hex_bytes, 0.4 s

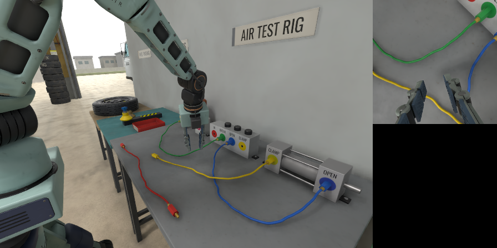R 19 314 616, 1 94 33, 99 -6 12, 36. Base. Camera 409, -2 34 94, 100 5 0

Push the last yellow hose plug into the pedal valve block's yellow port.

9A24A087E984825487BCA800800800
